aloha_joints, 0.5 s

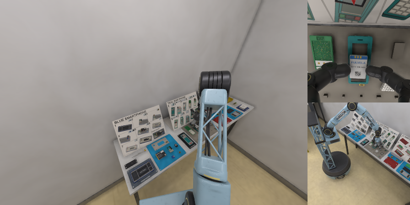R joints 21 42 -13 96 13 42 29, 677 -350 859, 1 0 -100, 36 -93 1, 26, tips 0 -27 158, 30 122 160, 0 23 160, -30 120 161. Torso joints 465. Base. Camera 27 189 1635, 82 -13 -56, -16 -99 0
[0.359, 0.741, -0.223, 1.676, 0.232, 0.738, 0.512, 0.17, 0.000, -0.027, 0.158, 0.030, 0.122, 0.160, 0.000, 0.023, 0.160, -0.030, 0.120, 0.161, 0.465, 0.000, 0.000, 0.000]

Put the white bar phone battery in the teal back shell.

[0.273, 0.587, -0.222, 1.993, 0.231, 0.583, 0.541, 0.16, 0.000, -0.026, 0.158, 0.030, 0.122, 0.160, 0.000, 0.021, 0.159, -0.030, 0.120, 0.161, 0.465, 0.000, 0.000, 0.000]
